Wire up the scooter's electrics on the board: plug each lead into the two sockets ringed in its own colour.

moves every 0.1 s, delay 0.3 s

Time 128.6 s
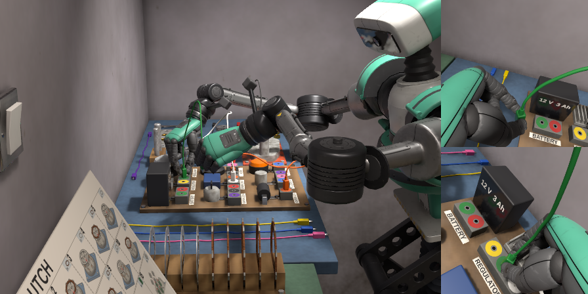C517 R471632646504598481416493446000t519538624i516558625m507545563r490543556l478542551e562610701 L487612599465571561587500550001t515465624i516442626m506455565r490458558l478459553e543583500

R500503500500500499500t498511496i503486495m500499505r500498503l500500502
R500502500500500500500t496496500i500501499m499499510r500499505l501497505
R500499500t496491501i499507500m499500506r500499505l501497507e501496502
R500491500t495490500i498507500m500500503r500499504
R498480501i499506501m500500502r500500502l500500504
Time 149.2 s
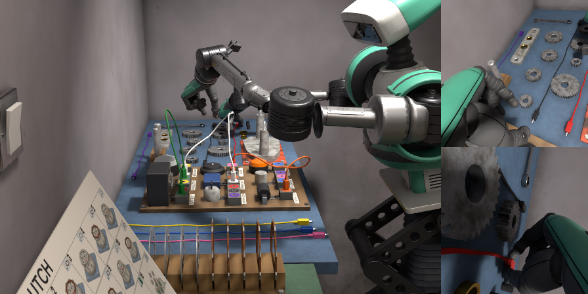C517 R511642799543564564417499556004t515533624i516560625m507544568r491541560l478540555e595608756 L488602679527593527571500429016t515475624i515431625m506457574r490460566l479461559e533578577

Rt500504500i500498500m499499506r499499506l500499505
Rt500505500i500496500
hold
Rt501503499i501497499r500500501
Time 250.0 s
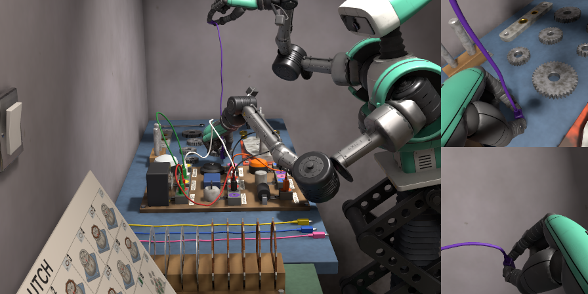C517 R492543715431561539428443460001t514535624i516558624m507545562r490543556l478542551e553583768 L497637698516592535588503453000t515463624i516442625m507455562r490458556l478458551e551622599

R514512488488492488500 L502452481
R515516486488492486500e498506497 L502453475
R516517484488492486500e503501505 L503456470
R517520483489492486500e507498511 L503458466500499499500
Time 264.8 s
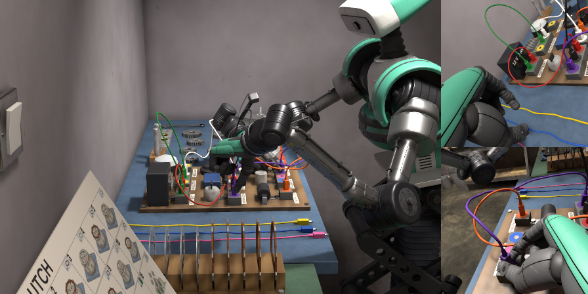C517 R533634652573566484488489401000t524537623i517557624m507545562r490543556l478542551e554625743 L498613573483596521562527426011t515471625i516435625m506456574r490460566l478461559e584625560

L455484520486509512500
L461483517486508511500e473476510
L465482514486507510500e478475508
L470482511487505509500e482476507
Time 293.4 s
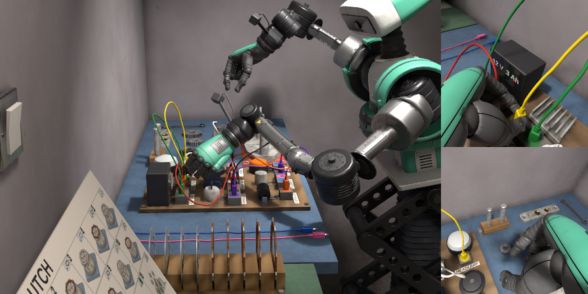C517 R504585683468590470431499572011t515528624i515565625m507543574r490540566l479539559e557548760 L473631636439573530546502589000t518462624i516442625m506455563r490457557l478458551e558613573

hold
hold
hold
L500507501500501499500t499476490i504522490
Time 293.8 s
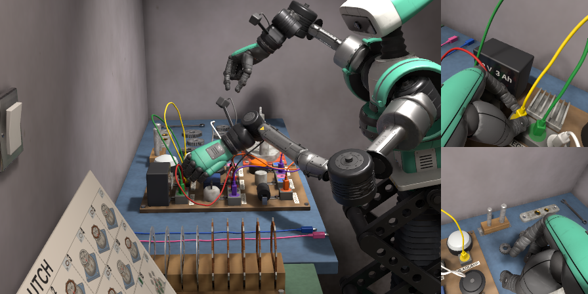C517 R504585683468590470431499572011t515528624i515565625m507543574r490540566l479539559e557548760 L473632636449573545568502574000t520463624i517443625m506455563r490457556l478458551e564610564

L500502500500500500500t499491497i501509497
L500502500t500501500i501500500
L500501500499500499500t500501500i500499500
L499498501495500494500t500501500i500498500
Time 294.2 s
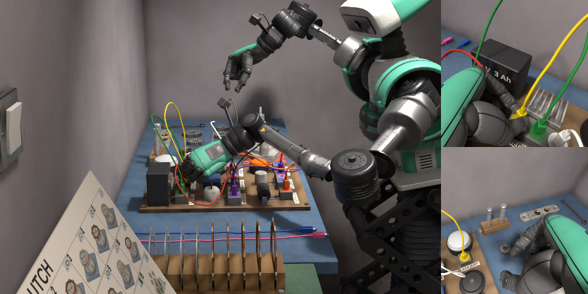C517 R504585683468590470431499572011t515528624i515565625m507543574r490540566l479539559e557548760 L473632635449573547569502572000t520463624i516443625m506455563r490457556l478458551e565610563

L497493502491499488500t500501500i500498500
L496490503489499485500t499505500i500495500m500500501r500500501l500500501
L496489503488500485500t497507499i499494500m500500502r500501502l501501504
L497490503487500485500t496505499i499497500m500501507r500502506l500501503
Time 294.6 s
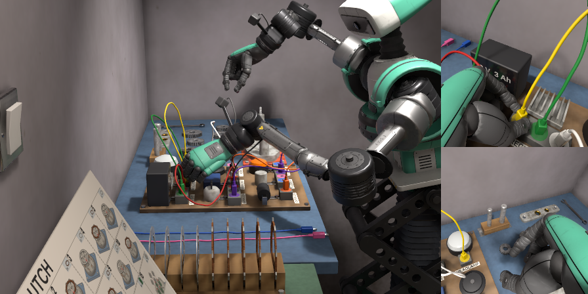C517 R504585683469590471431499572011t515528624i515565625m507543574r490540566l479539559e557548760 L473632635451575544569502572003t520466625i516441625m506455563r490457556l478458551e564609564

L497490503488499485500t497502500i499499500m500501505r500501504l501502505e477483522
L499494502492499490500t498500500m500502505l500500503
L500497501497500496500m500501504r500500502l500500503
Ll500500502
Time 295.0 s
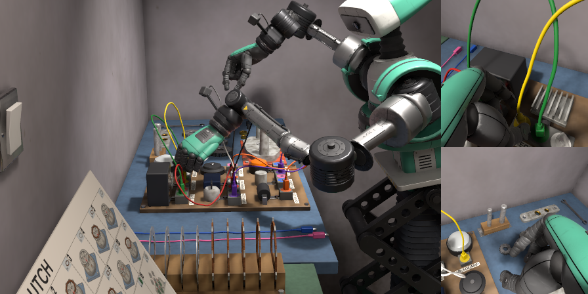C517 R504585683469590471431499572011t515528624i515565625m507543574r490540566l479539559e557548760 L472628636470591529569500573011t517472624i516435625m506456568r490459560l478459554e555605572

Lr500500502
Lm500499502r500500502
Lr500500502l501500501
hold
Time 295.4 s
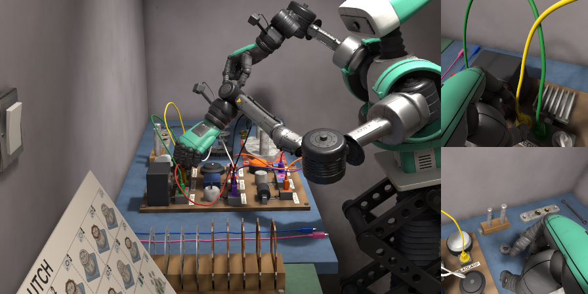C517 R504585683469590470431499572011t515528624i515565625m507543574r490540566l479539559e557548760 L472627636476594524569499573010t516472624i515435625m506458572r490459563l478460558e551602576

L500501500m500499501r500501501
L500502500r500501501l500501501
L500501500
L500498500
L502489499
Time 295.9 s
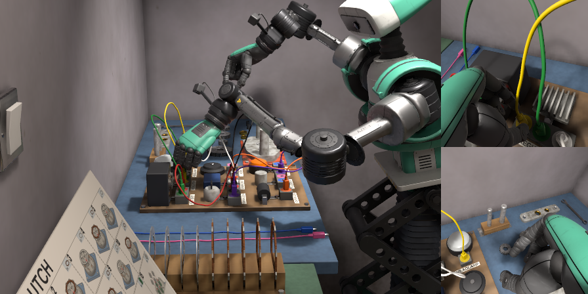C517 R504585683469590470431499572011t515528624i515565625m507543574r490540566l479539559e557548760 L472628636476594524569499573011t516472624i515435625m506457574r490460565l479460559e551602576

L504480497
L507469495
L509461494
L510456494
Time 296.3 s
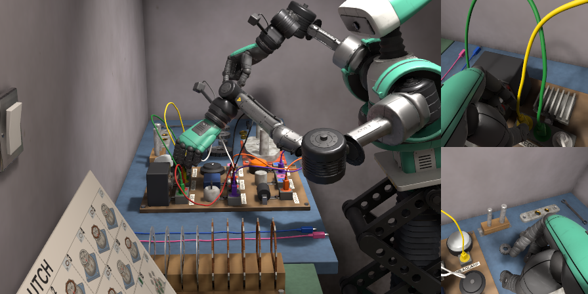C517 R504585683469590470431499572011t515528624i515565625m507543574r490540566l479539559e557548760 L473625636476594524569499573011t516472624i515435625m506456574r490460566l478461560e551602576

L510455494e497480498
L510456495e497479498
L510456495t500503500i500496500
L508457496500506500500
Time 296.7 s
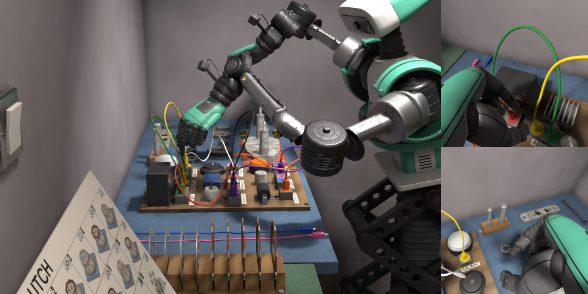C517 R504585683469590470431499572011t515528624i515565625m507543574r490540566l479539559e557548760 L475612634475594524569499573011t516472624i515435625m506456574r490460566l478461560e550597575

L505458497500512500500
L505461497500517500500
L506463497501519500500t500501500
L508468497501521500500
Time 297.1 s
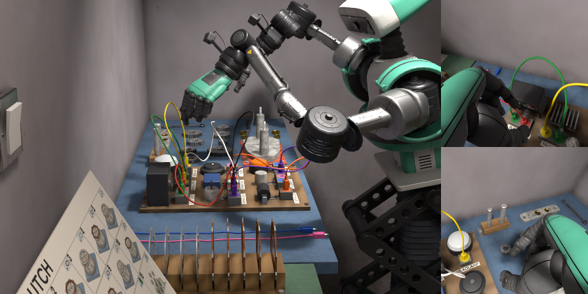C517 R504585683469590470431499572011t515528624i515565625m507543574r490540566l479539559e557548760 L479592632476594525572499569015t515474624i515432625m506456574r490460566l478461560e549589574

R501499500500499499500 L509473498501521500500
R500497499501496498500 L509481499500518500500e507494491
R498494499503492497500 L508487499500515501500
R496492498505487496500 L508492499500513501500
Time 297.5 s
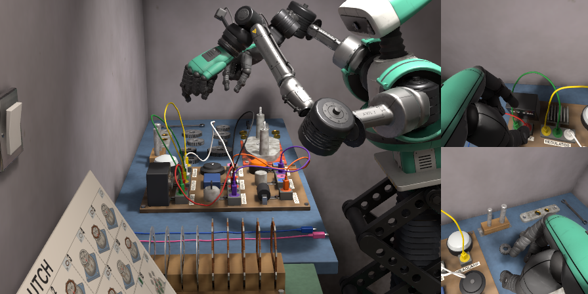C517 R504585683469590470431499572011t515528624i515565625m507543574r490540566l479539559e557548760 L482579631484594531588499548016t515475624i515431625m506456574r490460566l478461560e551584571

R495491497507484495500 L507495499501512500500
R492490495508483495500 L506496499501511500500
R490490493508482495500e499496494 L506498500500510500500
R488491491508482495500 L507499500500510500500
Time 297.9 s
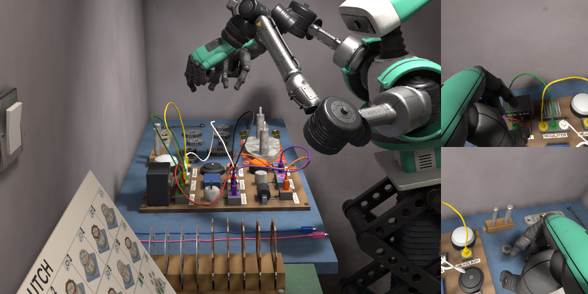C517 R503583682477593471422500562011t515528624i515565625m507543574r490540566l479539559e558548761 L486574630490594534596500528016t515475624i515431625m506456574r490460566l478461560e553583568

R487491491509482496500 L507500500500510500500
R486493489509482497500 L507501499501510500500
R484494488509482497500 L507502499501510500500
R483495487509482498500 L506502500500510500500
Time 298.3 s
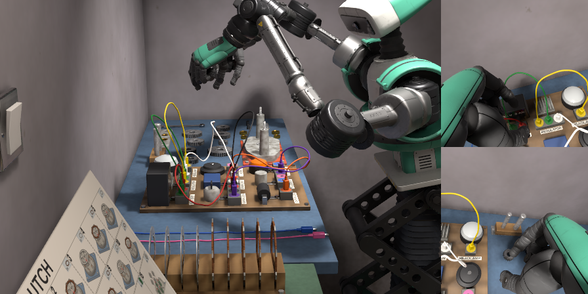C517 R499579680491597479409500541011t515528624i515565625m507543574r490540566l479539559e557547759 L489573631495594535599500514016t515475624i515431625m506456574r490460566l478461560e554584566

R482495486510482499500 L506502500500510500500
R481496485510482500500 L506503500500510500500
R479497484510482500500 L507504499501511500500
R479498483509482501500 L507505499501511500500
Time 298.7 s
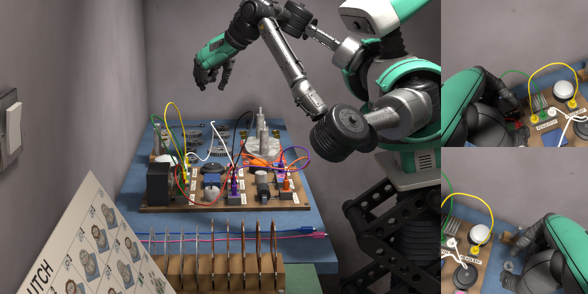C517 R493577675499600490401500517011t515528624i515565625m507543574r490540566l479539559e554547753 L491574630500593536600500500016t515475624i515431625m506456574r490460566l478461560e556586565

R479498483509482501500e493499476 L506505500500510500500
R478499483509482502500e494499475 L506505500500510500500
R478500483509482503500 L506505500500510500500
R478501483509482503500 L506506500500510499500
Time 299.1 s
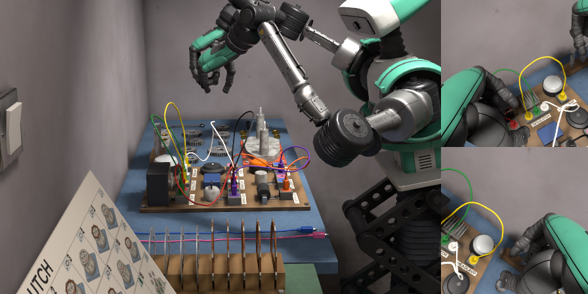C517 R485576669500600504400500492011t515528624i515565625m507543574r490540566l479539559e550548743 L494576630505593536599500485016t515475624i515431625m506456574r490460566l478461560e558588563

R477501482509483504500 L505505500500510500500e504502497
R477502482509483504500 L506505501501511500500
R478502482509482505500 L506506500501510500500
R479503483508482506500 L505506500500510500500
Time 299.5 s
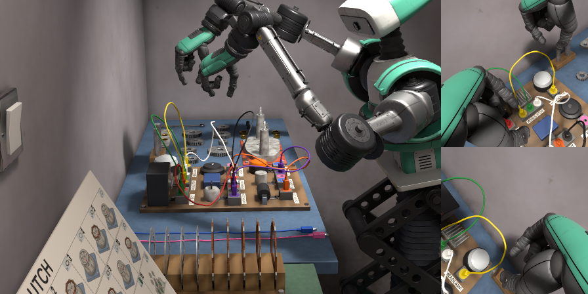C517 R476576664496599515404500471011t515528624i515565625m507543574r490540566l479539559e547548733 L496577630510593535596500474016t515475624i515431625m506456574r490460566l478461560e559590562

R478503483508482506500 L504505500500510500500
R479505484508482507500 L504505501500511500500
R480505484507482507500 L504505500500510500500
R480505485506482508500 L503504500500510500500
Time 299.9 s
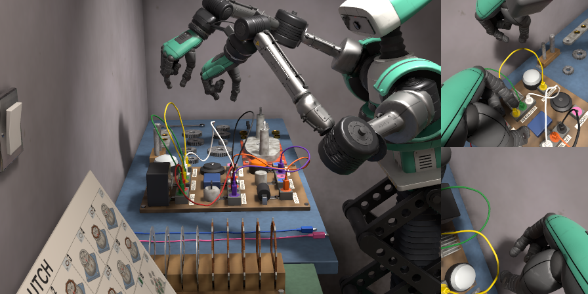C517 R467576657485596525414500448011t515528624i515565625m507543574r490540566l479539559e545551722 L499580630515593534592500460016t515475624i515431625m506456574r490460566l478461560e560591561

R481506486506482508500 L503504501501510500500
R482507487506482508500 L502504501501510499500
R483507487506482508500 L502503501500510499500
R484507488505482509500 L502502501500510500500
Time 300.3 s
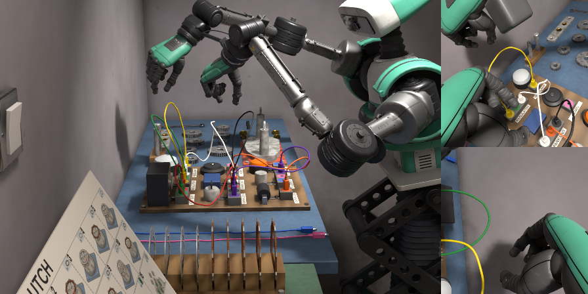C517 R458578651470591530430500429011t515528624i515565625m507543574r490540566l479539559e544555713 L500582630519593531585500447016t515475624i515431625m506456574r490460566l478461560e560593562

R486508490504482510500 L501501501500510500500
R487509492504482510500 L501501500500508500500
R488509493503482509500 L500500501500506500500
R490510493503482509500
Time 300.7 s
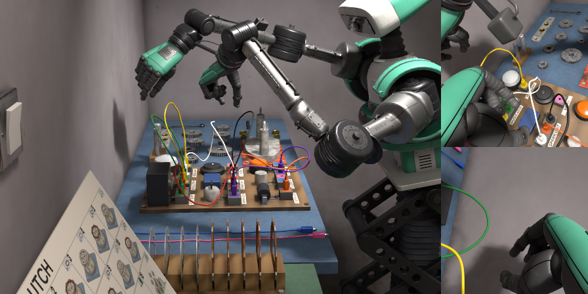C517 R449581645451583527453500412011t515528624i515565625m507543574r490540566l479539559e544560708 L501583630525593528576500434016t515475624i515431625m506456574r490460566l478461560e559594563

R492510495502483510500
R495509497501484510500e494510518
R496509499501485509500
R498507500501487507500
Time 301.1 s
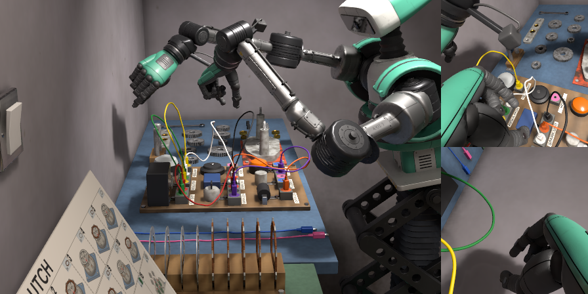C517 R445585642437576518473500404011t515528624i515565625m507543574r490540566l479539559e542565709 L501583630527593527571500429016t515475624i515431625m506456574r490460566l478461560e557594565

R499507500500489505500
R500504500500493504500
R500503500500495503500
hold
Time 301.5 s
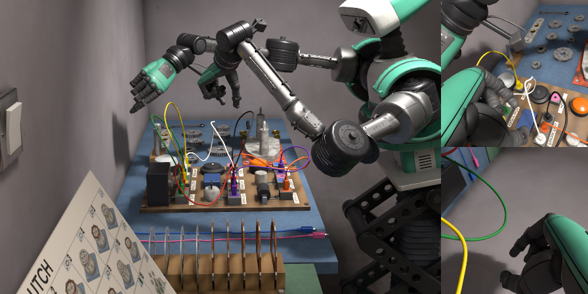C517 R442588641426567504495500400011t515528624i515565625m507543574r490540566l479539559e540569715 L501583630527593527571500429016t515475624i515431625m506456574r490460566l478461560e557594565

hold
R501500500
hold
hold
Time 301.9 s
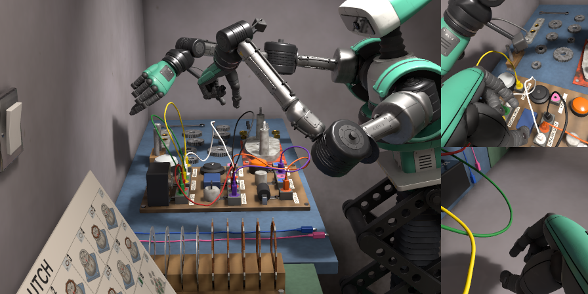C517 R442590640423564499501500400011t515528624i515565625m507543574r490540566l479539559e539572717 L501583630527593527571500429016t515475624i515431625m506456574r490460566l478461560e557594565

R500500500 B500502500
B500508500
B500517500
L501500497 B499528500
B499538500
B499546500
B499552500
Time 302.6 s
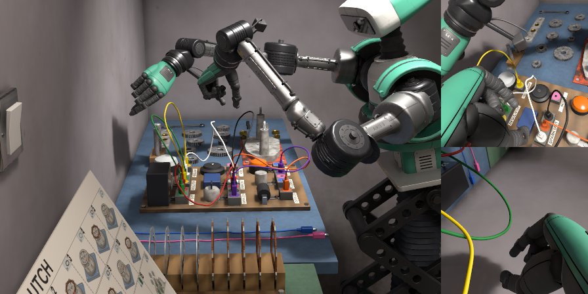C517 R442590639423564499501500400011t515528624i515565625m507543574r490540566l479539559e539572715 L501583630527593526571500429016t515475624i515431625m506456574r490460566l478461560e557594562

B499557500
B499561499
B499563499
B499563500
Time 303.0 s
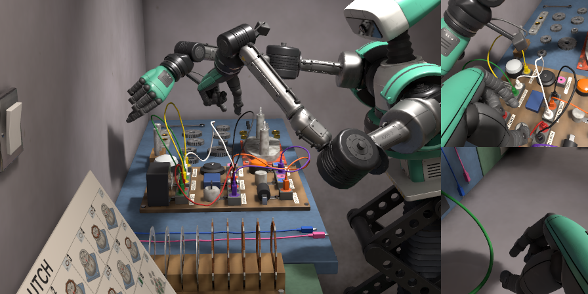C517 R442590623423564499501500400011t515528624i515565625m507543574r490540566l479539559e539572697 L502583613526593526571500429016t515475624i515431625m506456574r490460566l478461560e557594544

B499561500
B499557500
B499552500
B499545500
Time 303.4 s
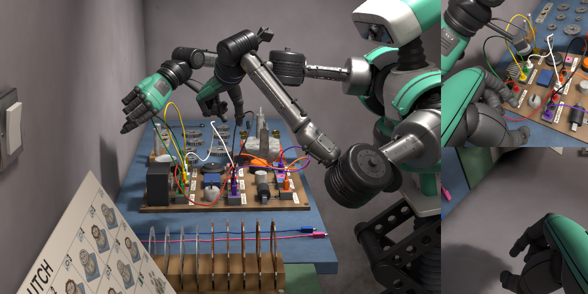C517 R442590599423564499501500400011t515528624i515565625m507543574r490540566l479539559e540572672 L502584589527593526571500429016t515475624i515431625m506456574r490460566l478461560e557594520

B499537500
B499528500
B500518500
L500499503
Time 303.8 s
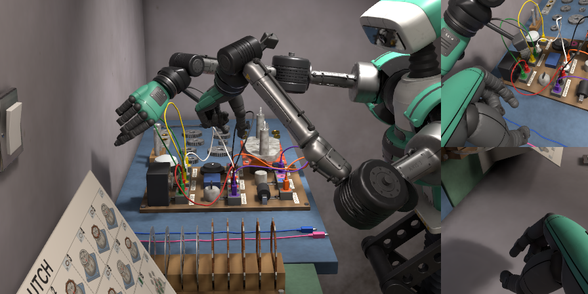C517 R443590574423564499501501400011t515528624i515565625m507543574r490540566l479539559e540572651 L502584563527593527571500429016t515475624i515431625m506456574r490460566l478461560e558594498

hold
hold
hold
hold
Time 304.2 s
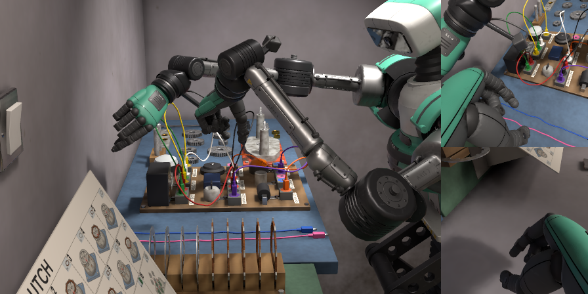C517 R443590565423564500501501400011t515528624i515565625m507543574r490540566l479539559e540572643 L502584555527593527571500429016t515475624i515431625m506456574r490460566l478461560e558594490

hold
hold
hold
hold
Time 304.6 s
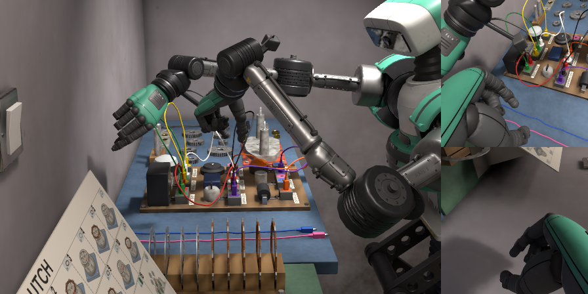C517 R443590566423564499501500400011t515528624i515565625m507543574r490540566l479539559e540572643 L502583556527593526571500429016t515475624i515431625m506456574r490460566l478461560e558594490

R501507500 L501505500500501500500
R501517498 L501511499500502500500
R500530498 L500520499500503500500
R500537499 L500527499500503500500
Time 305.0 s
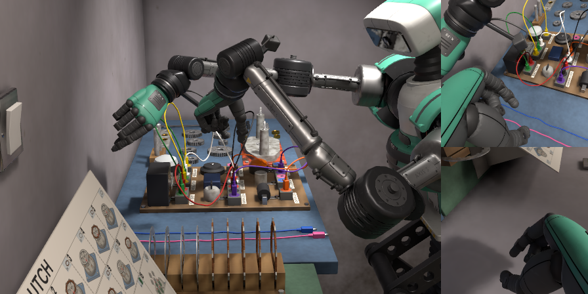C517 R443590566423564499501500400011t515528624i515565625m507543574r490540566l479539559e540572643 L502583556527593526571500429016t515475624i515431625m506456574r490460566l478461560e558594490

R500544499 L501533499500503500500
R500546499 L501534499500503500500
R501545498e500519501 L501533498500503500500
R501541499500499500500e500517500 L501530498500503500500
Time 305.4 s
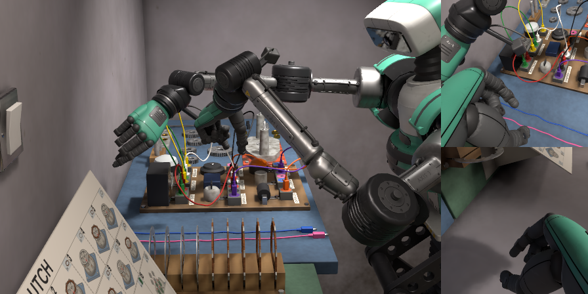C517 R443600565423564499501500400011t515528624i515565625m507543574r490540566l479539559e539577645 L502591556528593526568500427016t515475624i515431625m506456574r490460566l478461560e560598489

R501533499e501514499 L501525499
R501528499e501514498 L500520500500502500500
R500519499e501509498 L500513500
R500513500 L500509500
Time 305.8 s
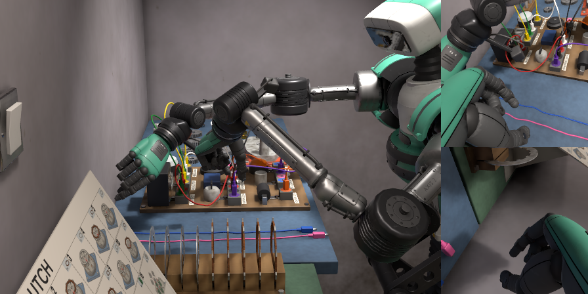C517 R443618565423564499502501400011t515528624i515565625m507543574r490540566l479539559e539585645 L502604555529593525565500424016t515475624i515431625m506456574r490460566l478461560e564603487

R500506500 L501505500499501500500
hold
hold
hold
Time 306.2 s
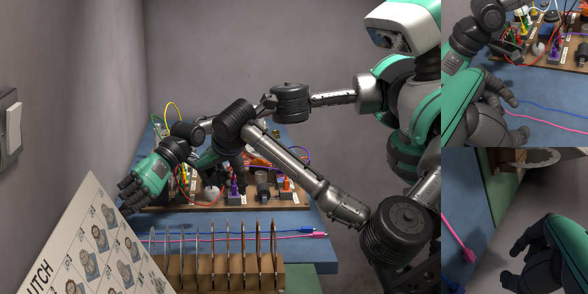C517 R443627565423564499502501400011t515528624i515565625m507543574r490540566l479539559e539589645 L502610555529593524564500423016t515475624i515431625m506456574r490460566l478461560e566606487

R501506501 L500499500
R502514502
R502524503
R502528502
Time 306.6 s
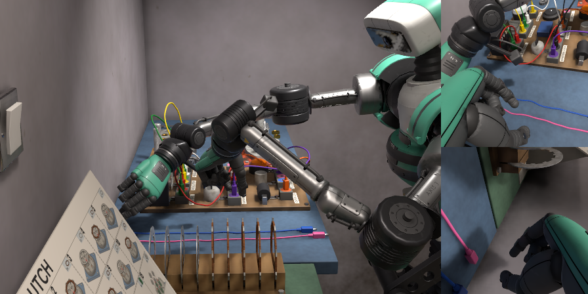C517 R443628565423564499502501400011t515528624i515565625m507543574r490540566l479539559e539589645 L502611555529593523563499422016t515475624i515431625m506456574r490460566l478461560e566606487

R502527501
R501522500
R500515501
R501510500
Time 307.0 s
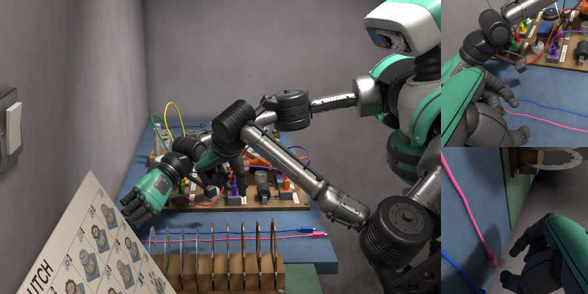C517 R444637565423564499502501400011t515528624i515565625m507543574r490540566l479539559e540593645 L502611555529593523563499422016t515475624i515431625m506456574r490460566l478461560e565606487

hold
R500502500
Rt501504499i501496499
R500501501t501509498i501491498m500500497r500501498l500500498
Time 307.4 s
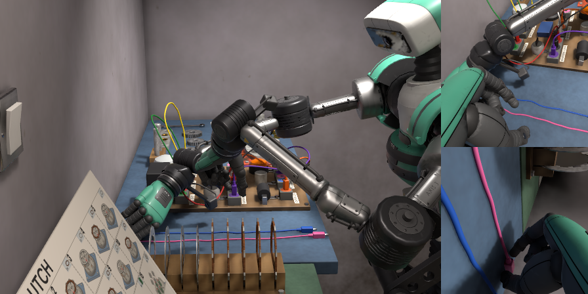C517 R444643565423564499502501400011t515528624i515565625m507543574r490540566l479539559e541597644 L502611555529593523563499422016t515475624i515431625m506456574r490460566l478461560e565606487

Rt502514496i502486496r500500497
Rt502513497i502487496m500500497r500500497l501500497
Rt501504500i501495499m500500497r500500497
R500500501t500494502i500504501m500500497r500500497l501501498
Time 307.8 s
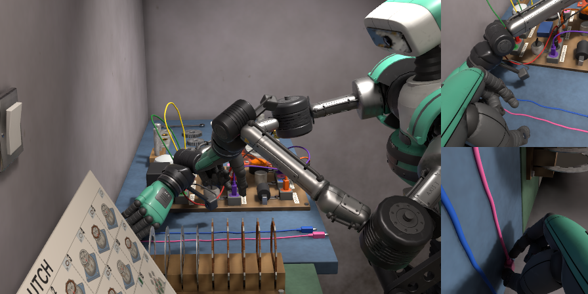C517 R444643565423564499502501400006t515532623i515563625m507543573r490540565l479539559e541597644 L502611555529593523563499422016t515475624i515431625m506456574r490460566l478461560e565606487

R499499501t500497501i500501500m500500497l500500498
Rt500503499i500496499m500501498r500501498l500501498
Rt501510497i501490497m500501498r500501498
Rt501506499i501495499m500500497r500501498l500501498
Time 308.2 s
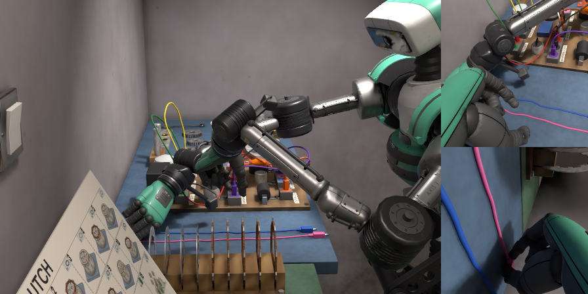C517 R444643566423564499502501400003t515534623i516560624m507543568r490540561l479540555e541597644 L502611555529593523563499422016t515475624i515431625m506456574r490460566l478461560e565606487

Rt500501500i500499500m500501498
Rr499501499
Rt500502500i500498500m499500501
Rl500500501
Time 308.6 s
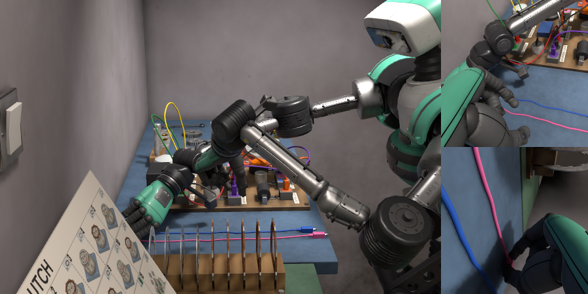C517 R443643566423564499502501400001t515535623i516558624m507544565r491541559l479541553e541597644 L502611555529593523563499422016t515475624i515431625m506456574r490460566l478461560e565606487

Ri500497499r500500501
Rt501504499i501496499
Le503489492
Le506478487
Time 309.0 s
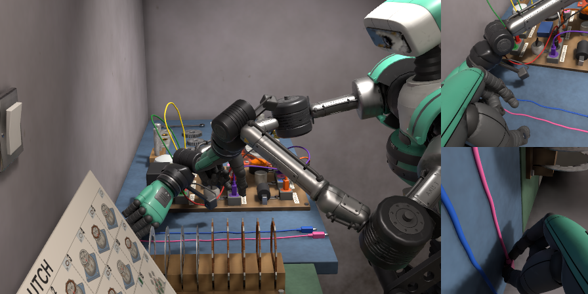C517 R443643566423564499502501400002t515534624i516559625m506544565r490542558l479541553e541597644 L502611555529593523563499422016t515475624i515431625m506456574r490460566l478461560e565606487

R501500500 Le507473485
Rt500504499i500496499 Le506474488
L500500500e505476490
Le505476492
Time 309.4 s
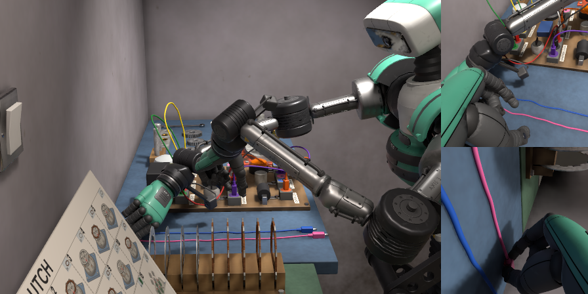C517 R443643566423564499502501400001t515535624i516559625m506544566r490542559l478541553e541597644 L502611555529593523563499422016t515475624i515431625m506456574r490460566l478461560e566602484

Le505477493
Le505478494
Le503479496
L500499500e503480497
